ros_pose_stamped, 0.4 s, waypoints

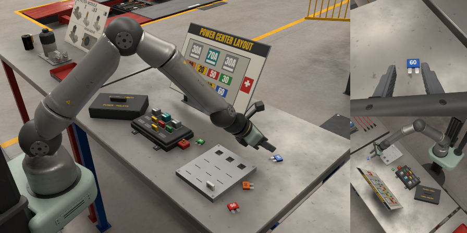R 534 -486 70, 58 -45 -68, -60 -80 1, 41. Base. Camera -341 -796 767, 66 52 -54, 59 -80 -5
pose: {position: {x: 0.5344, y: -0.4864, z: 0.0697}, orientation: {x: 0.870, y: -0.289, z: 0.377, w: 0.133}}
gripper: {position: 0.0410}
base: {forward: 0.0000, left: 0.0000, turn_left: 0.000}

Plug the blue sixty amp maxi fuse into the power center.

pose: {position: {x: 0.5445, y: -0.5045, z: 0.0564}, orientation: {x: 0.854, y: -0.305, z: 0.396, w: 0.144}}
base: {forward: 0.0001, left: 0.0006, turn_left: 0.000}
